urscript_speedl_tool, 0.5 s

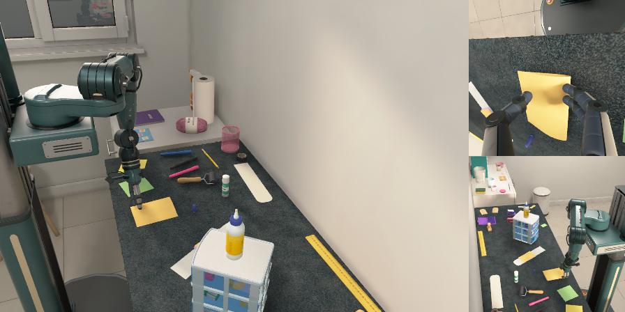R -296 800 985, 16 92 -35, -38 39 84, 43, tips 0 -28 122, 10 29 124, -10 30 124. Camera 834, 2 52 86, 100 -4 0

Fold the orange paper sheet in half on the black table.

speedl(in_tool([-0.046, -0.070, -0.171, 0.30, -0.01, 0.01]), a=5)
rq_move(76)
set_thumb([0.000, -0.034, 0.000])
set_index([0.000, 0.026, -0.001])
set_middle([0.000, 0.025, -0.001])
